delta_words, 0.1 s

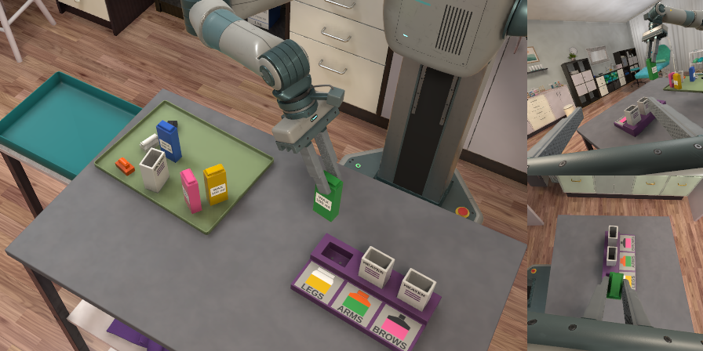R 119 961 746, 35 89 -29, -65 0 -76, 26. L 563 995 658, -95 7 -30, -29 12 95, 128. Base. Camera 1243, -1 78 62, 100 1 0

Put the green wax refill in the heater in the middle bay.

R right 62 down 13 near 42 ccw 3 close 6 L right 0 tipaway 0 B500500500
